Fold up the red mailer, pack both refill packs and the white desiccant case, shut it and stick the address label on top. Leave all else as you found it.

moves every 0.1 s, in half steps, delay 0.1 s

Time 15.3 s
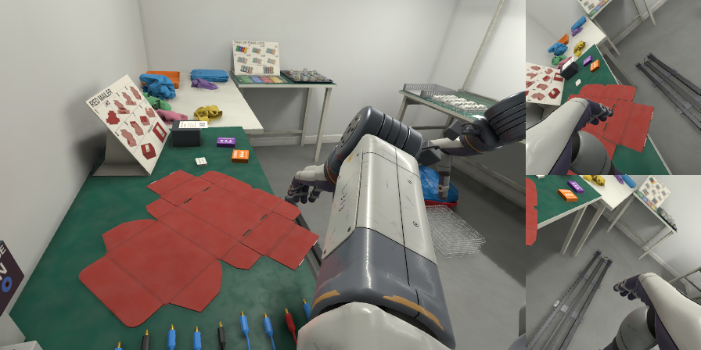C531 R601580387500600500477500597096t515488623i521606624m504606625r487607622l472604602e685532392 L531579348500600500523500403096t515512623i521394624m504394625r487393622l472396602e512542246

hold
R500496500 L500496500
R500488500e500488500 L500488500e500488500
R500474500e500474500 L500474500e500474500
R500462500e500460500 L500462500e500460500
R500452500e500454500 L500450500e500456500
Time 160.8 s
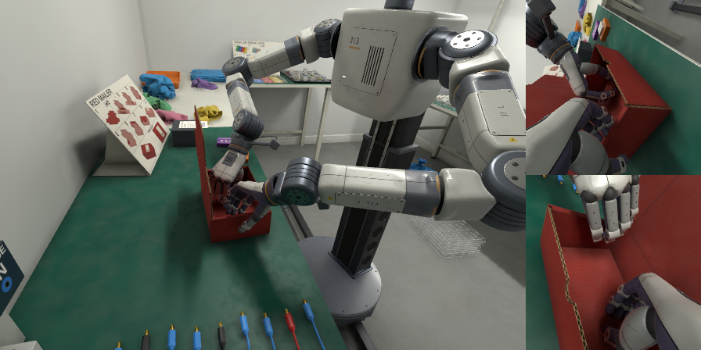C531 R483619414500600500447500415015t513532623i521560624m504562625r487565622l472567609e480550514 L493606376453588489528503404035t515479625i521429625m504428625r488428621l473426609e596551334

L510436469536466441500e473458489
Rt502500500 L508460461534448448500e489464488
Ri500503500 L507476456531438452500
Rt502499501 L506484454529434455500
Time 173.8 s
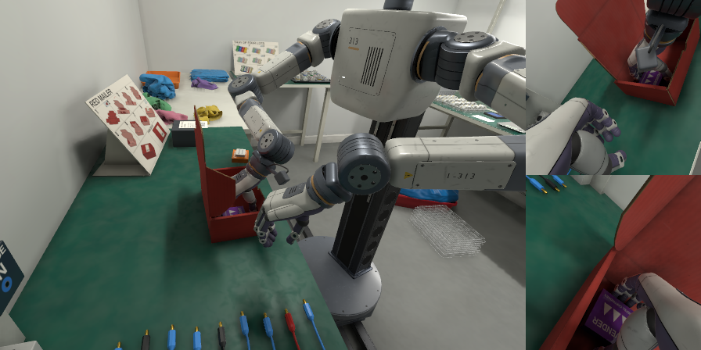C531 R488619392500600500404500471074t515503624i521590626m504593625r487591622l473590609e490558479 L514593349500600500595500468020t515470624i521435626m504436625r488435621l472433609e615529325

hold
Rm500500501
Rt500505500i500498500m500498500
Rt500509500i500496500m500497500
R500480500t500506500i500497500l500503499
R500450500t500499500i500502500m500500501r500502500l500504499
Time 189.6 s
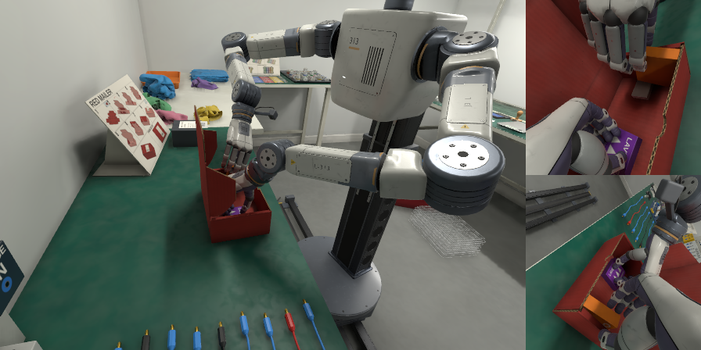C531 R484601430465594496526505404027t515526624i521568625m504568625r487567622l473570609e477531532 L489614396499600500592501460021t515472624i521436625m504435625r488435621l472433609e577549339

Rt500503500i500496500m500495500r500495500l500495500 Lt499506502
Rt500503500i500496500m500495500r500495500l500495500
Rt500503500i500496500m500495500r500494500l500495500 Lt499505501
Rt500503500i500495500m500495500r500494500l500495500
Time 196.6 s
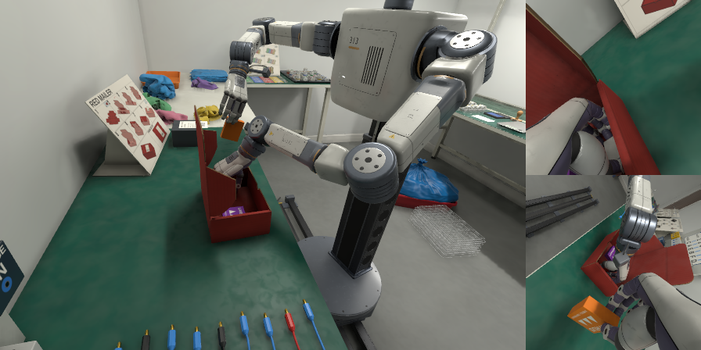C531 R478578471465594496526505404014t516533624i522561625m504561626r487555622l472557609e504517574 L479619423500600501596500528031t515479624i521434625m504433625r487436621l473436610e557565366

Lt501478495
L499492496
L501468494
L507440484498504500500
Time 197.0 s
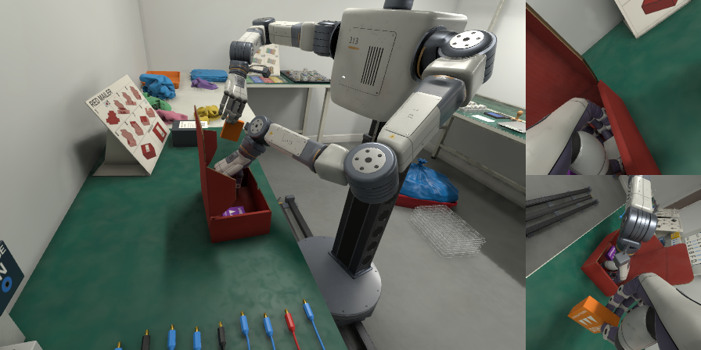C531 R478578471465594496526505404014t516532624i522561625m503561626r487555622l472557609e504517574 L479617423500600500596500528031t515479624i521434625m504433625r487436621l473436610e557564366

L520424469500508500500e508462451
R510498488 L536422447500514500500
R521500463502498500500 L548426430500520500500
R535502433e441498447 L559438415500526500500
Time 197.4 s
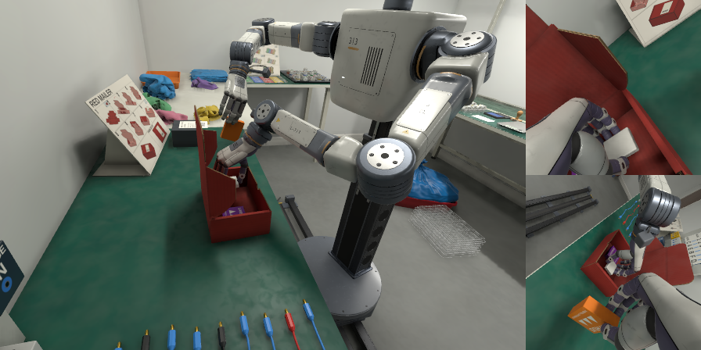C531 R479578469465594496526505404014t516532624i522561625m503561626r487555622l472557609e502517572 L485602414500600500598500520031t515479624i521434625m504433625r487436621l473436610e562557354

R543504409504498499500e419494419 L572456407500528500500
R547502396504500499500 L579474401500528498500
R545502388508500498500 L582484398500530498500
R536504384514502499500 L577490395502530498500
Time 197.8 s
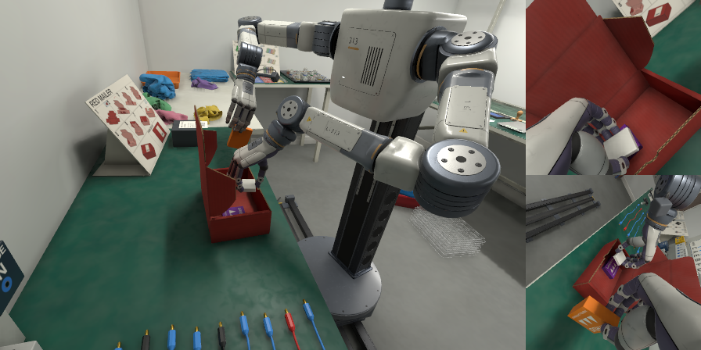C531 R488579450466594499527509404014t516532624i522561625m503561626r487555622l472557609e485517553 L499596396500600499600500501031t515479624i521434625m504433625r487436621l473436610e582548336

R521506379522504497500 L571496392502532500500e629440443
R503516385532508497500 L556498400502528500500
R488534396540508495500 L541500417500522500500t500478495r501502499
R474556418544508496500 L523500448500514500500
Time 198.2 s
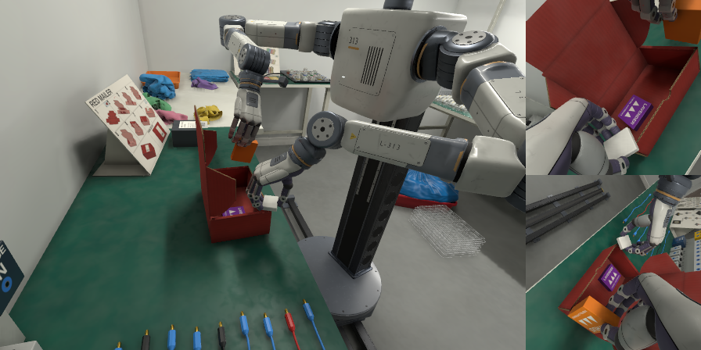C531 R489582429469593519524527407014t516532624i522561625m503561626r487555622l472557609e473516519 L511595377500600500599500483031t515479624i521434625m504433625r487436621l473436610e604538328

R464570436546508494500e497510353 L511500477
R461578451546508496500e508518367 L503500495
R467574460544506496500e517522373
R479568468541504499500e524532386
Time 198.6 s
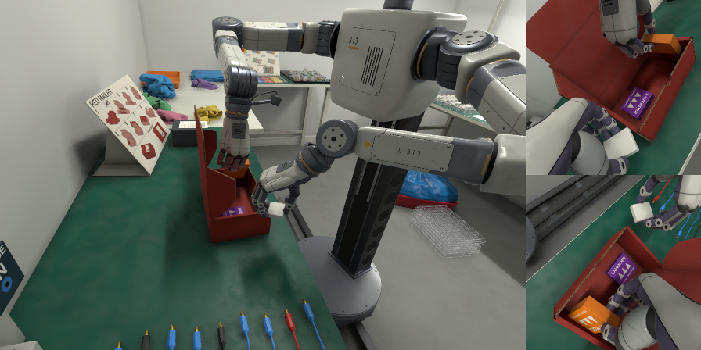C531 R483596419474584548521554418014t516532624i522561625m503561626r487555622l472557609e474519492 L512595374500600500598500480031t515479624i521434625m504433625r487436621l473436610e607537327

R486560472537504502500e529532399
R491552479531502503500
R495540487526502505500
R498526492515500505500
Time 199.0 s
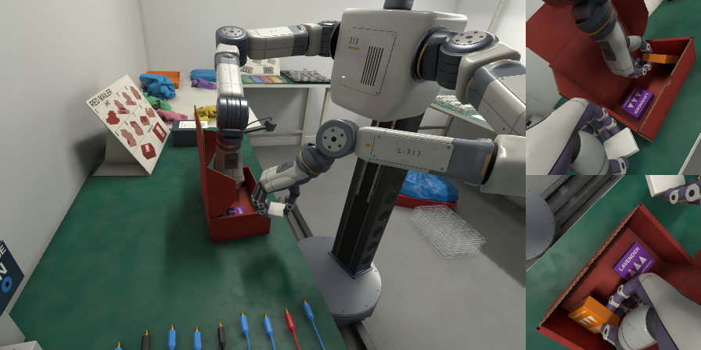C531 R480605416474570566518571432014t516532624i522561625m503561626r487555622l472557609e479525475 L512595374500600500598500480031t515479624i521434625m504433625r487436621l473436610e607537327

hold
hold
hold
Lt499478495
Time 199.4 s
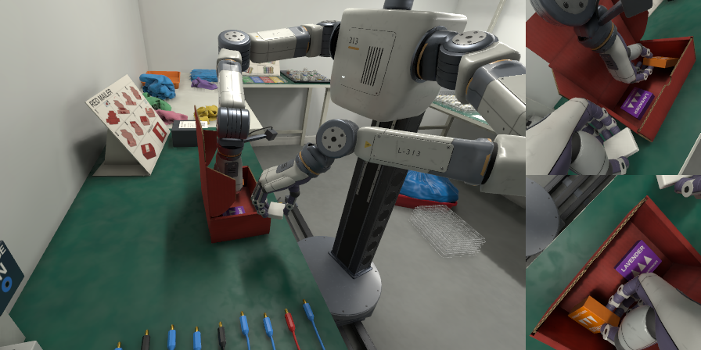C531 R481607416473568568518573434014t516532624i522561625m503561626r487555622l472557609e480526473 L512595374500600500598500480031t515479624i521434625m504433625r487436621l473436610e607537327

hold
R500500500t500510497i499493498m501495498
R500502500t501500500i500499500m500499500
Rt500498500i500502500m500502500r500502500l500502500 Lt501481495i500510497m501506498r501501500
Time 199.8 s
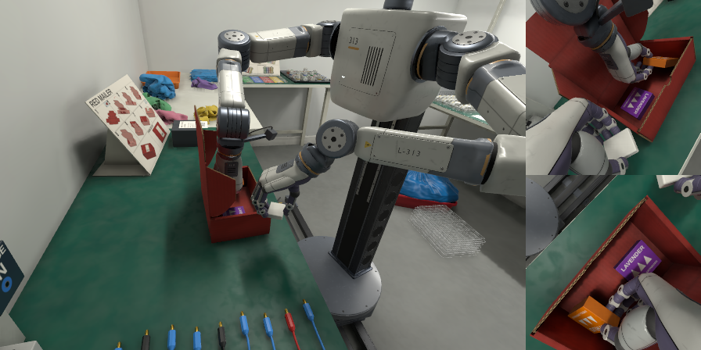C531 R481607415473568568518573434015t516532624i521561625m504561626r487555622l472557609e480526473 L512595374500600500598500480031t513479625i521434625m504433625r487436621l473436610e607537327

R502504500498500498500t500497500i500504500m500504500r500505500l500505500 Lt500485497i500509498
R502504500493500497500t500491500i500511500m500511500r500516500l498515500
R502504500489500496500t500483500i500517500m500517500r500520500l500520500
R500504500485500495500t500487500 Lt501484497i499508498m500505499
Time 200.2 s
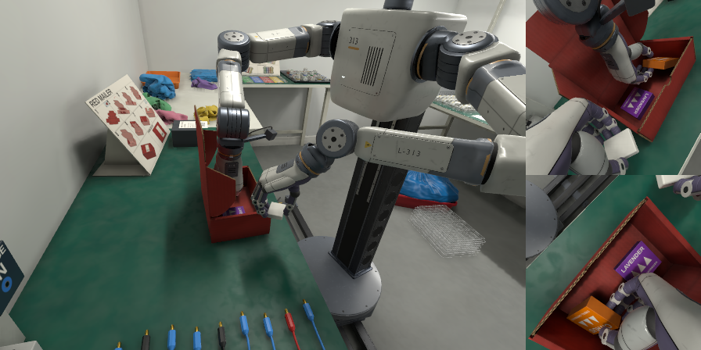C531 R481608415474570566518571432030t516524624i521569626m504570626r487566622l471568610e480526474 L512595374500600500598500480031t513480625i521434625m504433625r488435622l473436610e607537327

R500506502480500494500i500506499m500507499r500510500l501510500
R499508504476502493500i500501500
R499508504474502493500l500502500
R498510502474500491500
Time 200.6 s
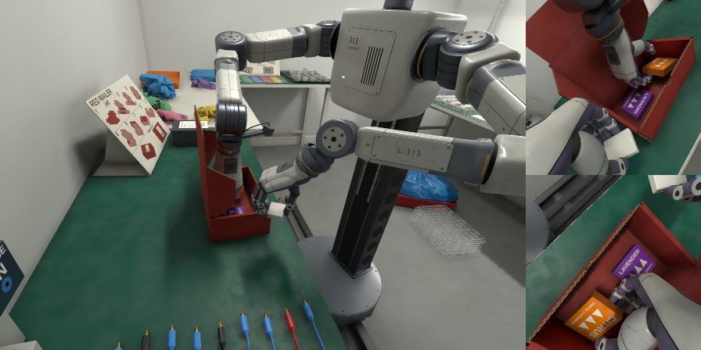C531 R481610415477581555521559422051t515514624i521579625m504580625r487580622l472582610e477528483 L512595374500600500598500480031t513480625i521434625m504433625r488435622l473436610e607537327

R499512504476500491500
R499512504476500493500e491512543
R499512504478500495500e492508541
R499512504480500494500 Lt502484497m500506498
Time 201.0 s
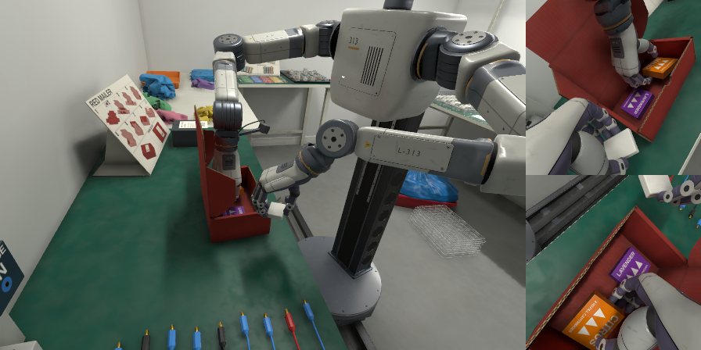C531 R481612415481589541523545414051t516514624i521579626m504580625r487580622l472582609e475530492 L512595374500600500598500480031t513480625i521434625m504433625r488435622l473436610e607537327

R500512502482500494500
R502510498485500495500
R503508493485500495500
R501506494487500497500
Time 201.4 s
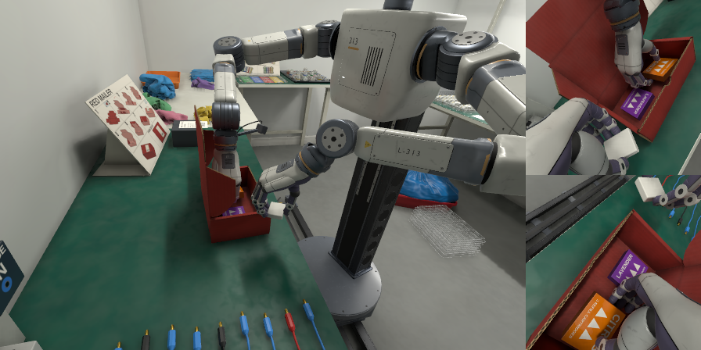C531 R481614415484594531525534409051t516514624i521579626m504580625r487580622l472582609e474533498 L512595374500600500598500480031t514480625i521434625m504433625r488435622l473436610e607537327

R501504494487500497500
R501502496491500498500
hold
hold
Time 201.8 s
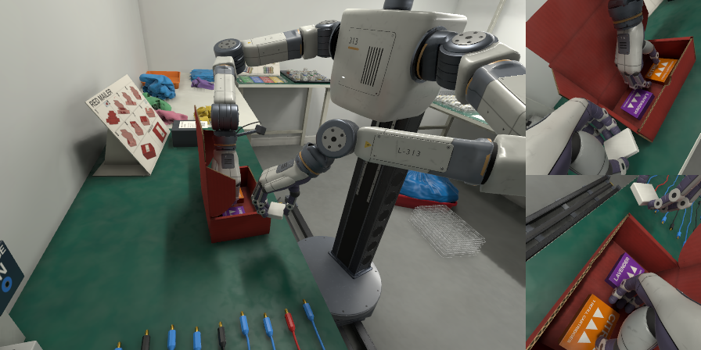C531 R481615414486596525525528407051t516514624i521579626m504580625r487580622l472582609e475534500 L512595374500600500598500480031t514480625i521434625m504433625r488435622l473436610e607537327

hold
R500476500t499488500i500512500m500512500r500512500l500511499
R501448504496502501500t499480501i500519500m500518501r500518500l500517496
R507416515482508504500t500483500i500517499m500517500r500516499
R514400528469518509500r500509499l500507497e491458592 L497500505
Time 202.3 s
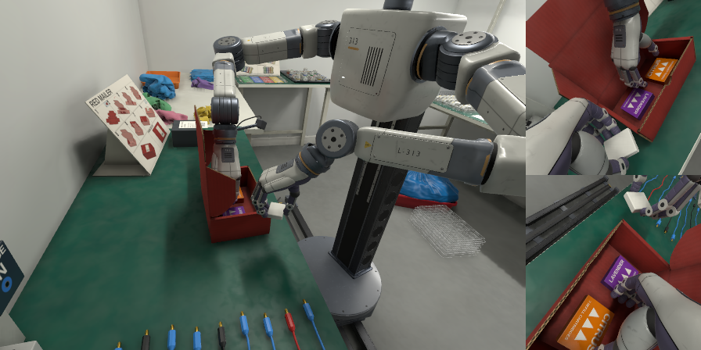C531 R482606414485597521523524406086t515496625i521597626m504597626r487596622l472597606e474531504 L512595374500600500598500480031t514480625i521434625m504433625r488435622l473436610e607537327

R516390537454526512500 L485500524500504500500
R517392539444532514500 L472500549500508500500
R513404540438534516500 L454500571500512500500t503484497r500501500
R510416537436536516500 L444506580500514500500e411522524
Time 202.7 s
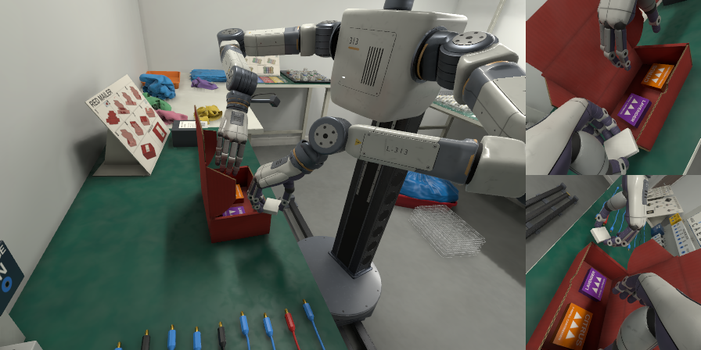C531 R484588419479598496506497400091t515494624i521599625m504600625r487600621l472600605e474527522 L509595380500600500597500477031t514480625i521434625m504433625r488435622l473436610e603539328

R507422533436538518500 L429522571500516500500e406522529
R504424528436538518500 L425542551500514500500
R498428517434538518500 L428560528500512500500
R493430506434536518500 L439568513500508500500t500482496i500510497r500502500
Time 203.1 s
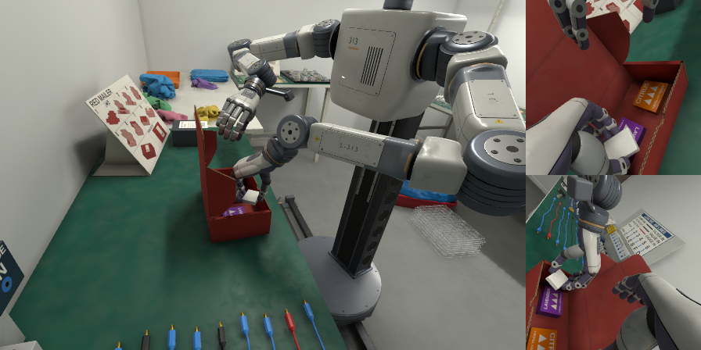C531 R485570425460583460483451415091t515494624i521599625m504600625r487600621l472600605e485540545 L494602393500600500594500467031t516480625i521434625m504433625r488436622l473436610e582545335

R489434496434536518500 L464566504t500480495i500511496m500506497
R484440491434538518500e537592482 L486562501t501477494i500512496m500507497r500502499
R465460479436536518500e535594462 L500550500r500503499
R441484466442534517500e531590444 L502536500
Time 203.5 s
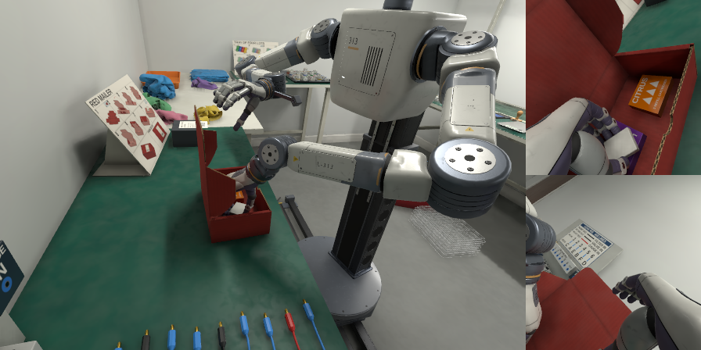C531 R481557423440555442475418449091t515494624i521599625m504600625r487600621l472600605e492556543 L489614393501600500594500465031t515479625i522434625m504433625r487437621l473436610e579550339

R418514452452528515500e527582435 L500520500r500502500
R411534448461524510500e522568430
R427548457475516508500e516550443
R457550473484512503500e516538462
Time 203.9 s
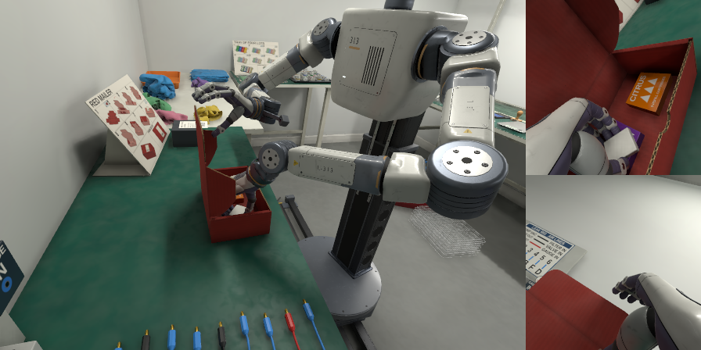C531 R466560414427534440476406477091t515494624i521599625m504600625r487600621l472600605e496569532 L489614394500600500594500465031t515480624i521435625m504434625r487437622l473436610e579551339

R501544494492506502500e519528486 Li499510497m500505498r501503499
R530536508e523522501
R548534514i499496502e523518511
R550538516i499492503
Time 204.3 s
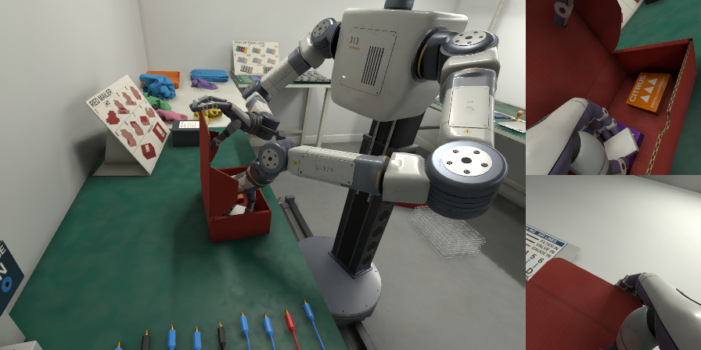C531 R469566415425530441477404482096t515494624i522609622m504600625r487600621l472600605e500574530 L489614394500600500594500465031t515480624i521434625m504433625r487438622l473436610e578551339

R547546518505500495500i499487504m500499500
R542556522508500492500i499482505
R532572524517500482500i498478506m501496501r501496502
R521586520523502473500i498474507r501494502l500499500
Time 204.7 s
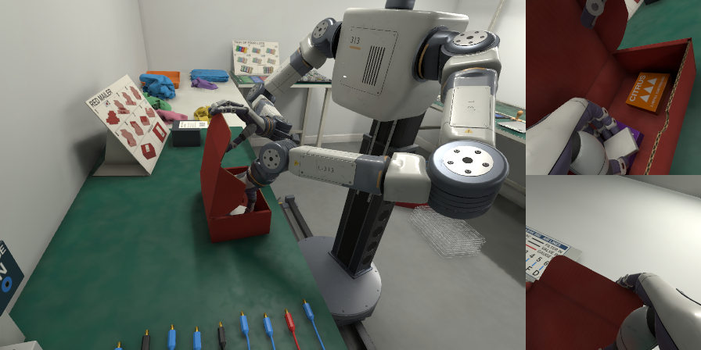C531 R480572419426533441475406479096t515494624i523612621m504601625r487603621l472600605e504577534 L489614394499600500594501465031t515479624i521434625m504433625r487438622l473436610e579551339

R505576511524502468500i497474506m500496501e507502515 L499518496
R499550506521500473500i498483502m500496500r500499500
R501504506515500482500r499501500
R508464507i498491501
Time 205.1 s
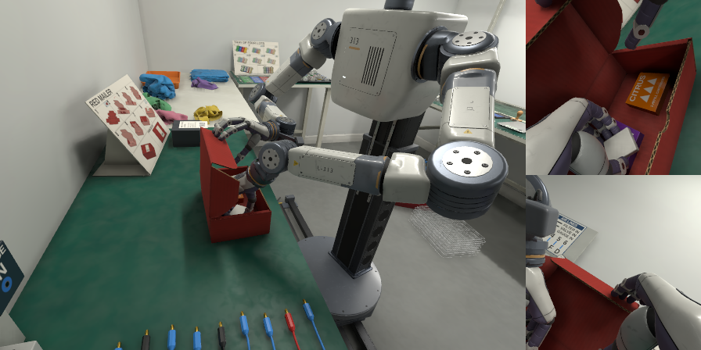C531 R482581421433551447460414468085t515494624i521590627m505598625r488599622l472599605e505576536 L489614394500600500594500465031t515479624i521434625m504433625r487438622l473436610e579551339

R511438506i499496501m499500500
R513438503i499500500m499502500e484490493
R508462500i500503500m500502500
R502484500i500505499
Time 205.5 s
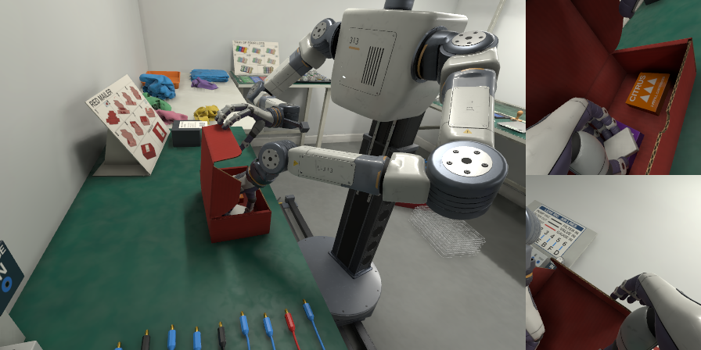C531 R484570422433553447459415467085t515494624i520589627m504599625r487600622l472599605e503575535 L489614394500600500594500465031t515479624i521434625m504433625r487438622l473436610e579551339

Ri501506499
Ri501505499
Ri501505499
Ri501504499
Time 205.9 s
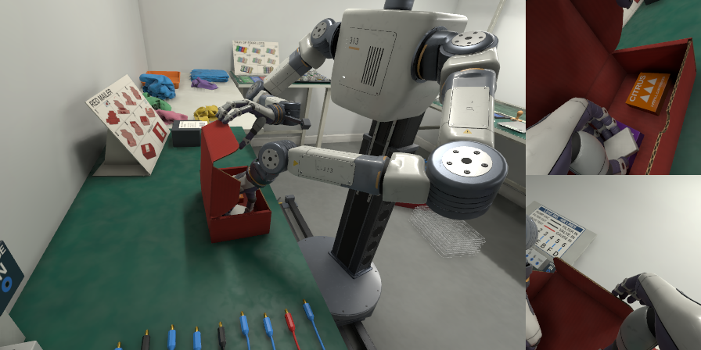C531 R484570422433553447459415467089t515494624i521597626m504599625r487600622l472599605e503575535 L489614394500600500594500465031t515479624i521434625m504433625r487438622l473436610e579551339

hold
R495502495i500501500
hold
R495502495
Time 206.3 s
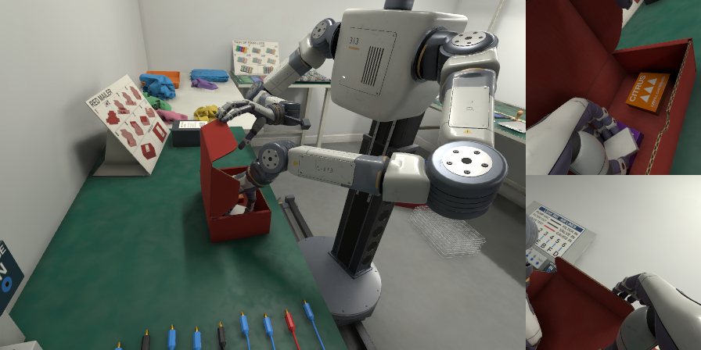C531 R484570422433553447459415467091t515494624i521600625m504599625r487600622l472599605e503575535 L489614394500600500594500465031t515479624i521434625m504433625r487438622l473436610e579551339

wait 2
L501510496t501488498i500506499m500503499r500501500
L501502496t500499500i500501500m500501500r500501500
L499498496t500502500i500498500m500498500r500498500l500498500
Ri500499500 L499496496t500504500i500496500m500496500r500495500l500495500
